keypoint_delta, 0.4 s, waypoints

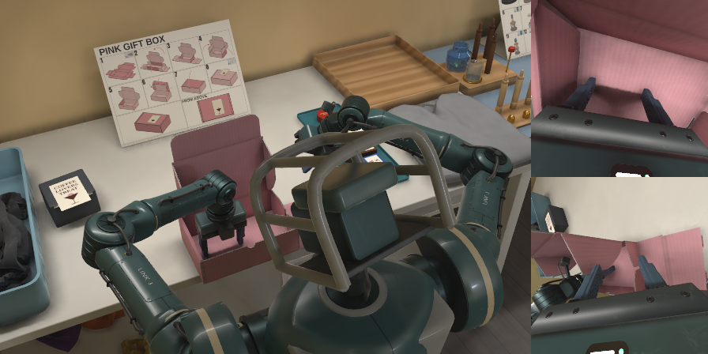R 32 871 1109, -61 77 16, 77 54 35, 62. L -149 1028 1003, -6 99 13, 91 0 41, 79. Base. Camera 1823, -3 63 77, 100 4 0

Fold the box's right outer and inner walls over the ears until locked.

R522517460538548510569510522 L507513484504499501496499497 B500500500
